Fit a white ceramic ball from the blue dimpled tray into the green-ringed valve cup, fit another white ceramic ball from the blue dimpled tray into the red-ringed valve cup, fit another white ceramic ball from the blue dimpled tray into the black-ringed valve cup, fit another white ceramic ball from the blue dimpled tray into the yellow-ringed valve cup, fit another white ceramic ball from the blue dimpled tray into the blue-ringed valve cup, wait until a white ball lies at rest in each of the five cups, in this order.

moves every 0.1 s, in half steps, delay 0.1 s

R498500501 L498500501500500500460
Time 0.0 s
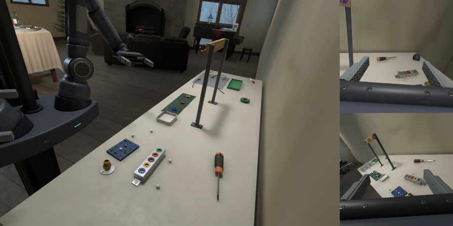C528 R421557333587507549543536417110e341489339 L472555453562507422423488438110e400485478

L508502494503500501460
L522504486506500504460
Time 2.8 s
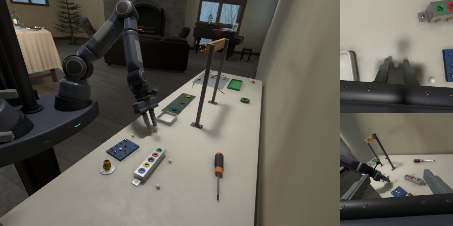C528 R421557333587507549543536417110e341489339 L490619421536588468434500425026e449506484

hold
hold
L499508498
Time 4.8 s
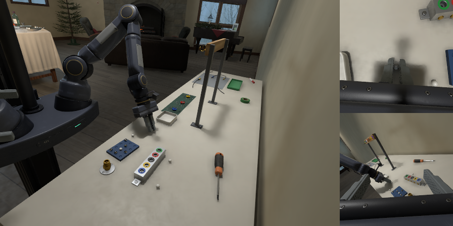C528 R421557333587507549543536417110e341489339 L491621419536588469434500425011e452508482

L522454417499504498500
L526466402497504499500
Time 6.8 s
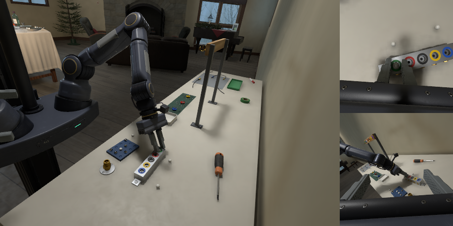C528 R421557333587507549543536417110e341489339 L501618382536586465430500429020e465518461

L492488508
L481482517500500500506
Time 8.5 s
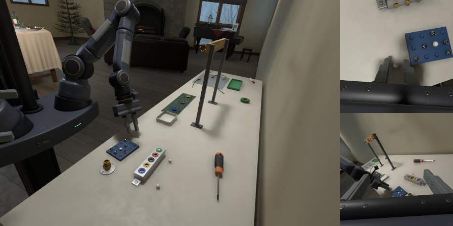C528 R421557333587507549543536417110e341489339 L470619409531588465425500434026e451506478

L500516500
L500526500498500501500
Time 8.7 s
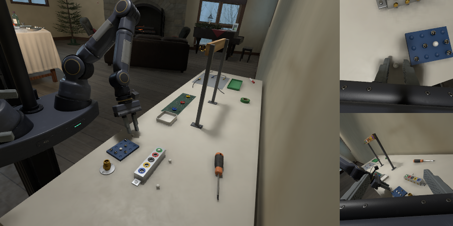C528 R421557333587507549543536417110e341489339 L471620409531589466425500434026e453507478

L500524500
L498516501
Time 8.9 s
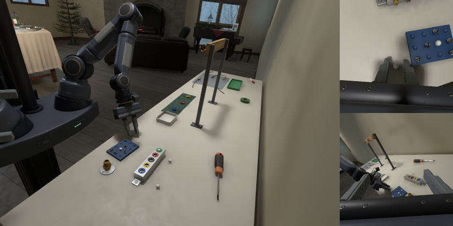C528 R421557333587507549543536417110e341489339 L471623409531588465425499434026e456510479

L498508501
hold
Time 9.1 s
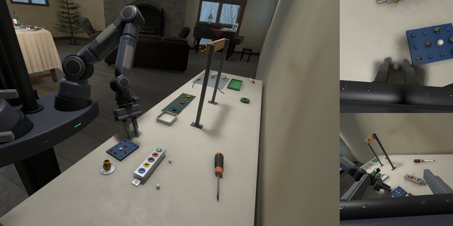C528 R421557333587507549543536417110e341489339 L471624409531588465425500434026e457512479

hold
L498500501500500500483
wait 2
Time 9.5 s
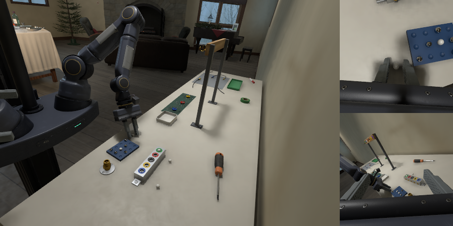C528 R421557333587507549543536417110e341489339 L471625409531588465425500434026e457512479

hold
hold
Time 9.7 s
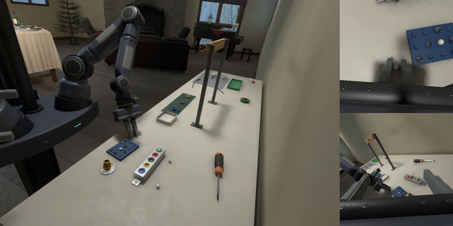C528 R421557333587507549543536417110e341489339 L471625409531588465425500434012e457512479

hold
L500494500
L505482496500500500497
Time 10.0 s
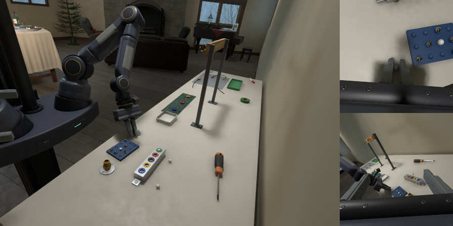C528 R421557333587507549543536417110e341489339 L471624409531588465425500434011e457512479

L513468484
L531454461499502498500
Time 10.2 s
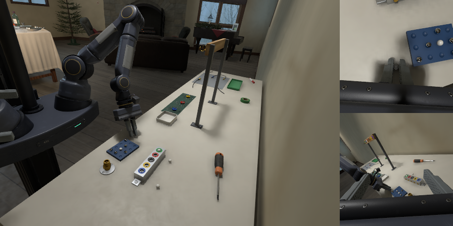C528 R421557333587507549543536417110e341489339 L472622408531588465425500434011e454508477

L549450436498502496500
L562460420497502497500
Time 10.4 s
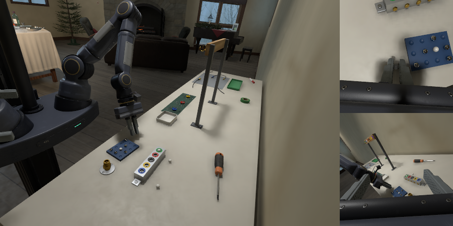C528 R421557333587507548543536417110e341489339 L476617403531588464425500434011e452505472

L566474414497502497500e531522461
L568490415497502497500
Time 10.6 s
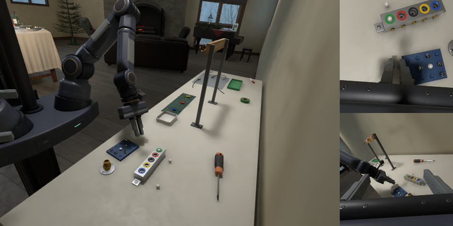C528 R421557333587507548543536417110e341489339 L483614394532587463424500435011e455507468

L565500418497502497500
L556510431
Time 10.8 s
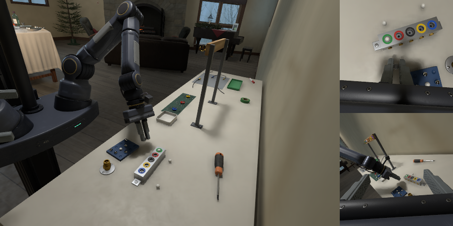C528 R421557333587507549543536417110e341489339 L490613385532587462424500435011e460512463

L541516448497500497500
L524518468
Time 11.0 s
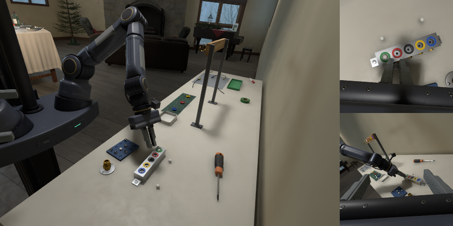C528 R421557333587507548543536417110e341489339 L496615378532587462424500435011e464516459

L513516486
L505510496
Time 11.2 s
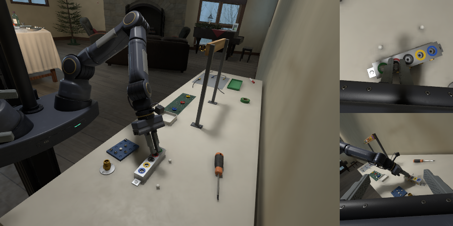C528 R421557333587507548543536417110e341489339 L498617375533586461424500435011e465518457

hold
hold
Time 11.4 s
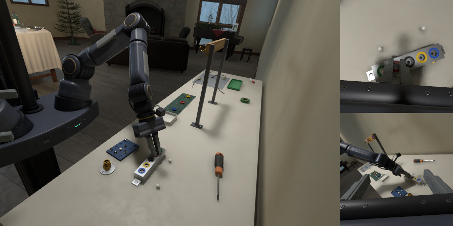C528 R421557333587507549543536417110e341489339 L498618374533586461424500435011e465518457

L499498503500500500509
hold
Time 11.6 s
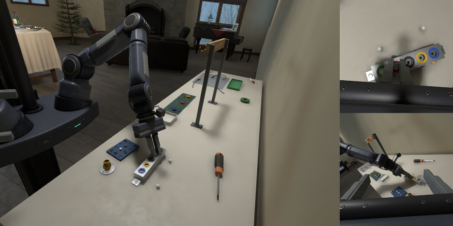C528 R421557333587507549543536417110e341489339 L498618374533586461424500435011e465518457

hold
L498498501
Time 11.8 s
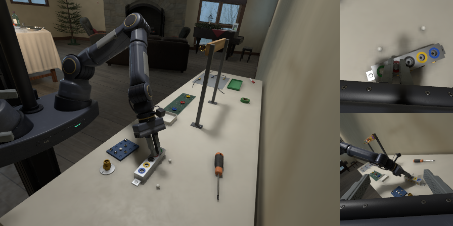C528 R421557333587507549543536417110e341489339 L498618374533586461424500435011e465518457

hold
hold
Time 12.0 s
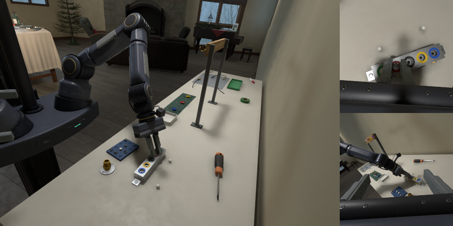C528 R421557333587507549543536417110e341489339 L498618374533586461424500435020e465518457

hold
L505490502
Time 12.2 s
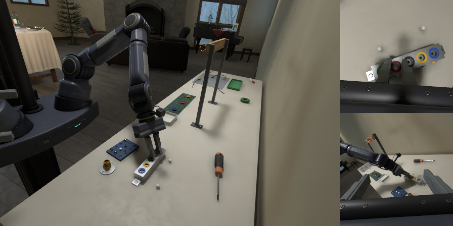C528 R421557333587507549543536417110e341489339 L498618374533586461424500435020e465518457

L516476502500496500506
L539480501499486498500
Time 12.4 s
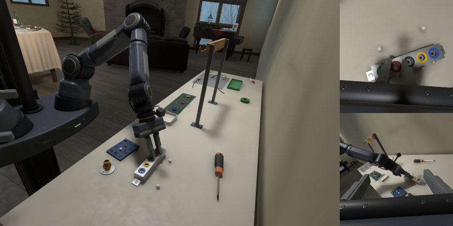C528 R421557333587507549543536417110e341489339 L499617374533586461424500435026e465518458

L565500499499474498500
L566518498499474498500
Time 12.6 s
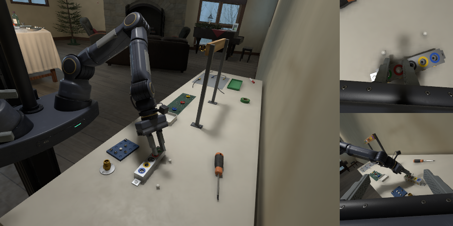C528 R421557333587507549543536417110e341489339 L504615374536586463428500430026e466519456

L546522500499484498500
L520514502
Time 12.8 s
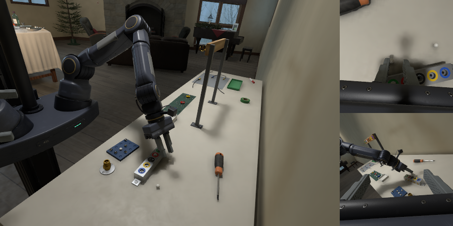C528 R421557333587507548543536417110e341489339 L511617374539585466435500424026e467522454

L507506501
hold
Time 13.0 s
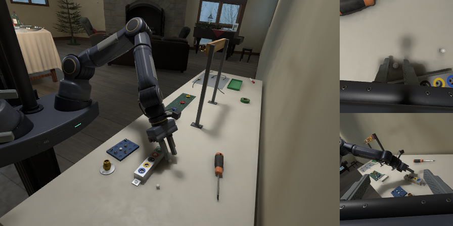C528 R421557333587507549543536417110e341489339 L513619374540585466436500424026e468522453

hold
L498500501
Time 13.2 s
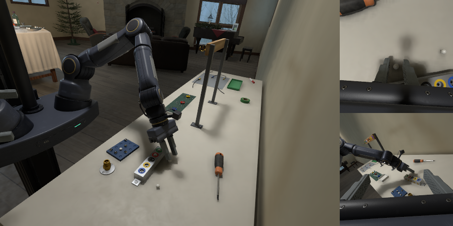C528 R421557333587507549543536417110e341489339 L513619374540585466436500424026e468522453

L498512501
L496526502
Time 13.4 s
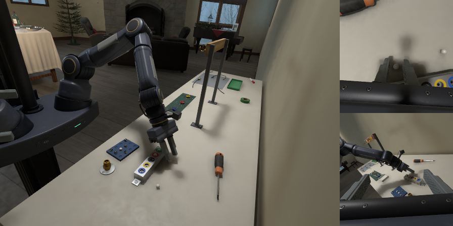C528 R421557333587507549543536417110e341489339 L513620374540585466436500424026e468523453

L496526502
L498520501
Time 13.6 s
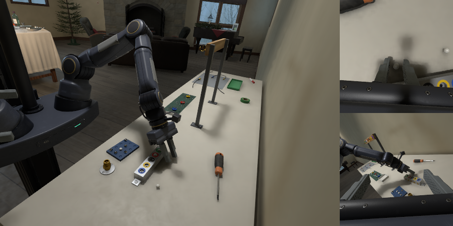C528 R421557333587507549543536417110e341489339 L513623374540585467436500424026e469524452

hold
hold
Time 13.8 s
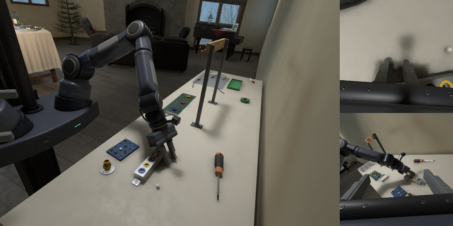C528 R421557333587507549543536417110e341489339 L513624374540585466436500424026e469525451

hold
L498498501498500501483
hold
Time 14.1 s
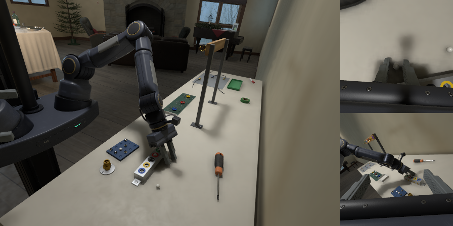C528 R421557333587507549543536417110e341489339 L513624374540585466435500424026e469525451

hold
hold
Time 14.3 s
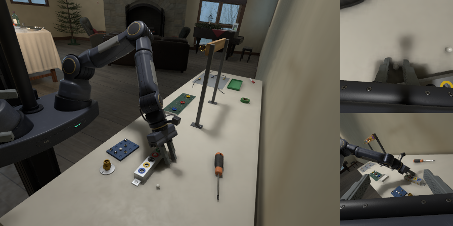C528 R421557333587507549543536417110e341489339 L513624374540585466436500424012e469525452

hold
hold
L496490502500500500497
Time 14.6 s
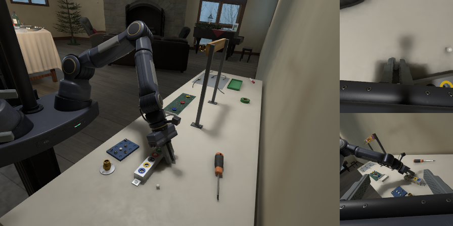C528 R421557333587507549543536417110e341489339 L513624374540585466436500424011e469525452

L492472501
L474452494502504499500
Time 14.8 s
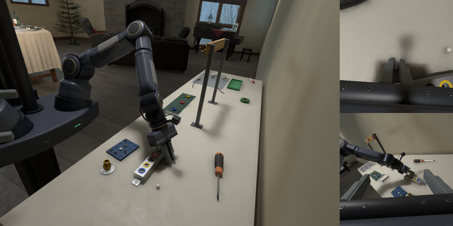C528 R421557333587507549543536417110e341489339 L512622374540585466436499424011e469524452

L443440483503510501500
L425454475501512502500
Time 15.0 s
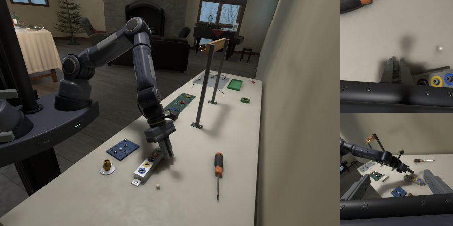C528 R421557333587507549543536417110e341489339 L507616372539585465433500426011e466519453

L427488476501512502500
L442516481
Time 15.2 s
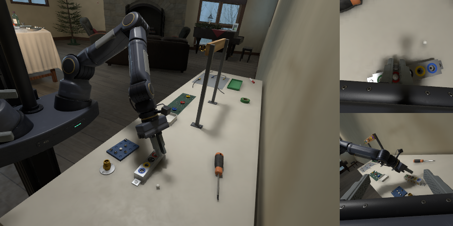C528 R421557333587507549543536417110e341489339 L499614369537586464430500429011e464517452

L468524490500504500500
L486518497
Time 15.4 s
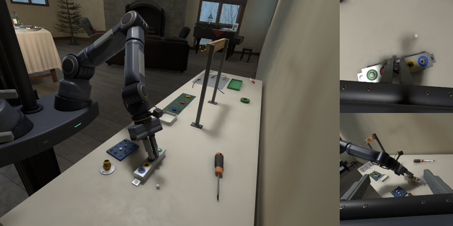C528 R421557333587507549543536417110e341489339 L495616368536586463429500430011e464517450

hold
hold
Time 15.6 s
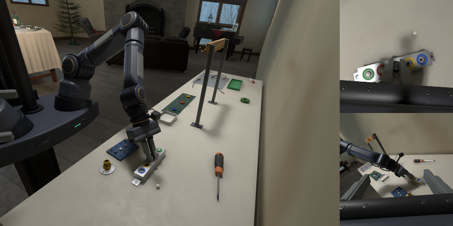C528 R421557333587507549543536417110e341489339 L495618368536586463429500430011e464517449

hold
L499500503500500500509
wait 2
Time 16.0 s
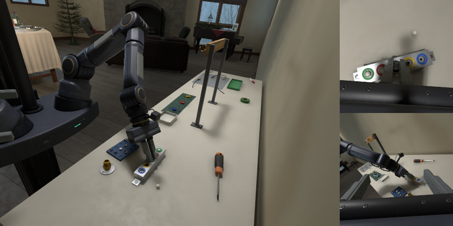C528 R421557333587507549543536417110e341489339 L495618368536586463429500430011e464517449

hold
hold
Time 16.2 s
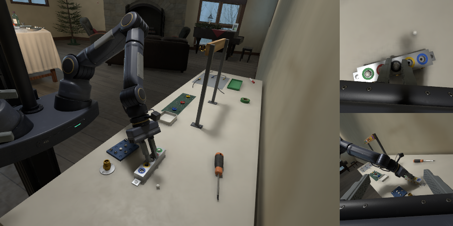C528 R421557333587507549543536417110e341489339 L495618368536586463429500430020e464517449

hold
L500490496
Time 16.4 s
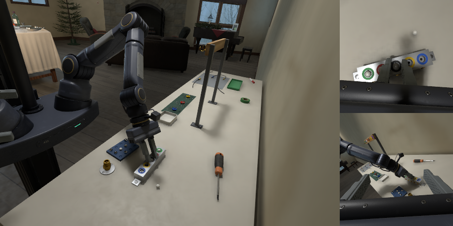C528 R421557333587507549543536417110e341489339 L495618368536586463429500430020e464517449

L505480487500502500500
L512476462499508498506
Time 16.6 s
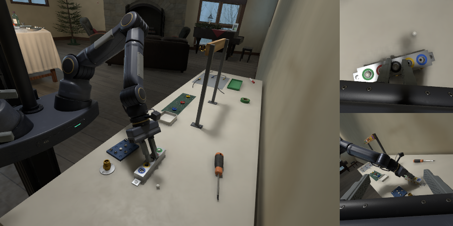C528 R421557333587507549543536417110e341489339 L495616367536586463428500430020e464517449

L523482430497518499500
L527496410497524499500
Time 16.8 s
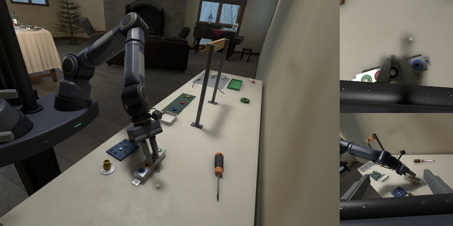C528 R421557333587507548543536417110e341489339 L498614359534585461424500435020e466520447

L527512415497522497500
L521520431497518497500
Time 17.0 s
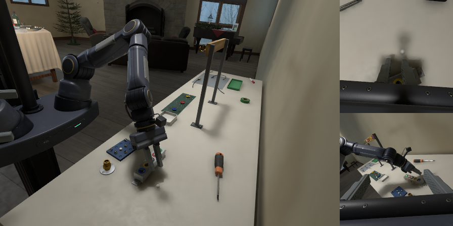C528 R421557333587507548543536417110e341489339 L501615350531585457419500441026e469527442

L513522458
L506516482499504498500
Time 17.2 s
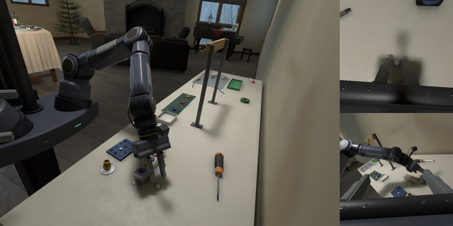C528 R421557333587507549543536417110e341489339 L503618345529585456417500444026e471532439

L500506496
hold
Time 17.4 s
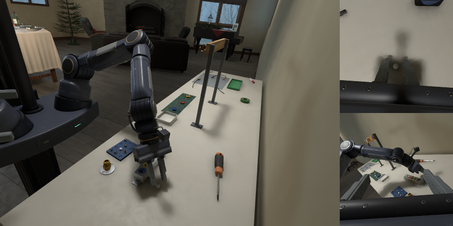C528 R421557333587507549543536417110e341489339 L503619344529585455416500445026e471532438

hold
L499512503
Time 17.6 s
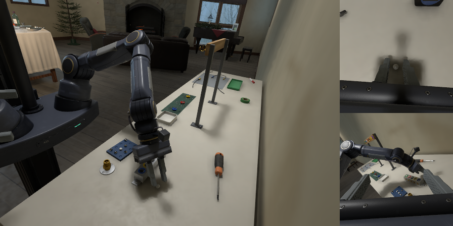C528 R421557333587507549543536417110e341489339 L503619344530584455416500445026e471532438

L499526503
L498528501
